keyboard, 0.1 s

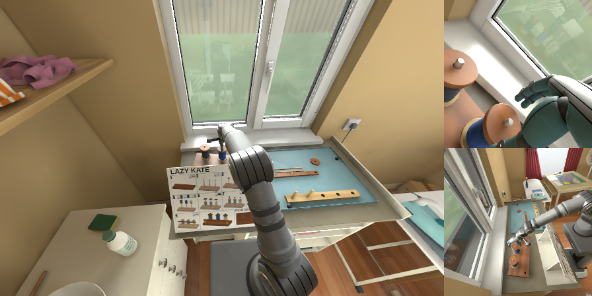R 0 569 608, -1 100 1, -3 -1 100, 65, tips 13 0 105, 18 78 105, 3 78 106. Base. Camera 717, 0 69 72, 100 0 0

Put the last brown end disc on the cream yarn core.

> r6
